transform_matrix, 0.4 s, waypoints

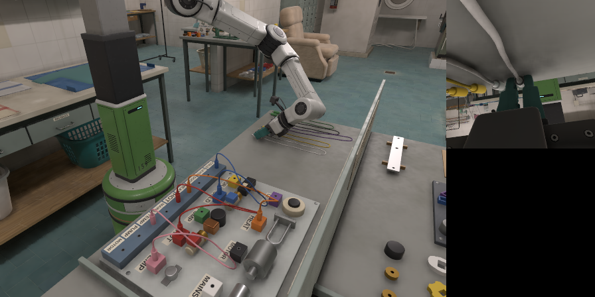R 598 89 18, -77 1 -64, -1 -100 0, 11. Base. Camera 1001 -837 535, -45 73 -50, 85 52 -1
matrix: 0.644 -0.008 -0.765 0.598 -0.005 -1.000 0.006 0.089 -0.765 0.000 -0.644 0.018; gripper: 0.011
base: 0.000 0.000 0.000

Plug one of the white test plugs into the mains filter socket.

matrix: 0.853 -0.077 -0.516 0.596 -0.065 -0.997 0.040 0.005 -0.518 -0.001 -0.855 0.134; gripper: 0.000
